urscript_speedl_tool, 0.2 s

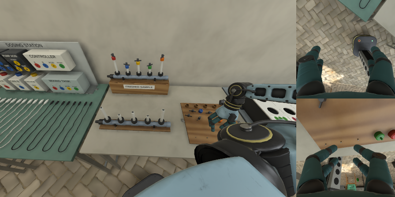R 364 491 247, -10 95 -28, 97 3 -23, 37, tips 18 -27 131, 19 26 131, -19 26 131, -19 -26 131. L -463 320 -23, 0 100 0, 87 0 49, 112, tips 19 66 131, 19 -66 131, -19 -66 131, -19 66 131. Base. Head -29 47. Camera 1389, 0 73 68, 100 0 0

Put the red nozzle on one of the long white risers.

speedl(in_tool([-0.044, 0.266, 0.026, -0.26, 0.51, -1.38]), a=5) # right
rq_move(170) # right
set_thumb([0.000, 0.000, 0.000]) # right
set_index([0.000, 0.000, 0.000]) # right
set_middle([0.000, 0.000, 0.000]) # right
set_ring([0.000, 0.000, 0.000]) # right
speedl(in_tool([-0.002, -0.001, 0.000, 0.00, 0.00, 0.00]), a=5) # left
rq_move(0) # left
set_thumb([0.000, 0.000, 0.000]) # left
set_index([0.000, 0.000, 0.000]) # left
set_middle([0.000, 0.000, 0.000]) # left
set_ring([0.000, 0.000, 0.000]) # left
set_base([0.000, 0.000, 0.00])
set_head([0.00, 0.00])
